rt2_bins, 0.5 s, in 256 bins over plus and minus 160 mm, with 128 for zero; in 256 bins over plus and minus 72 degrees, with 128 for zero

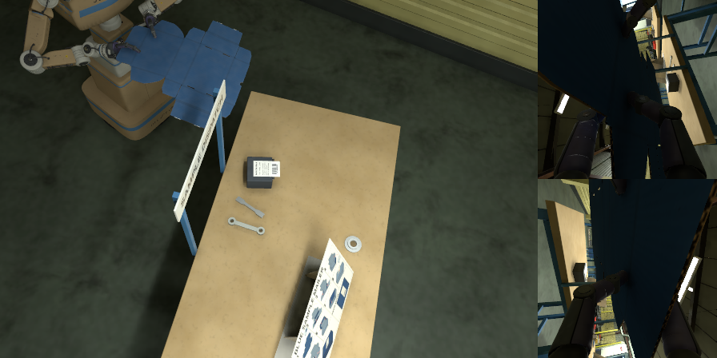R 532 -198 1045, 88 42 23, -23 -3 97, 0, tips 0 -6 145, 0 7 146. L 517 -80 1039, 82 -54 18, 24 3 -97, 0, tips 0 6 145, 0 -7 146. Base. Camera 1764 -929 2525, -24 38 -89, 77 63 6

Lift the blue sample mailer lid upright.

0 128 126 128 128 128 128 255 128 128 128 128 127 127 128 126 128 128 128 128 255 128 128 128 128 128 128 128 128 128
